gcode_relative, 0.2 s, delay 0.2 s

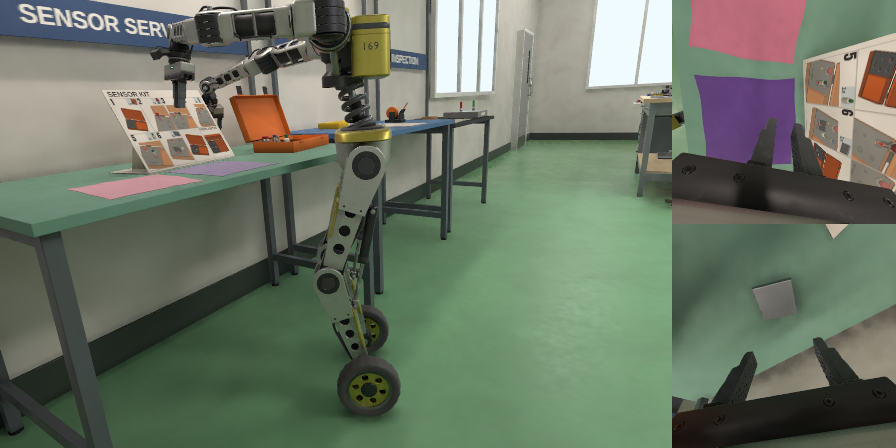R 611 -525 911, 20 -31 -93, 84 54 0, 72. L 540 -22 1031, 10 12 -99, 74 -67 -1, 20. Base. Camera 22 1366 1011, 3 -96 -28, -100 -1 -5

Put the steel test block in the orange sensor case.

T1 G91 G1 X-0.9 Y1.7 Z-3.6
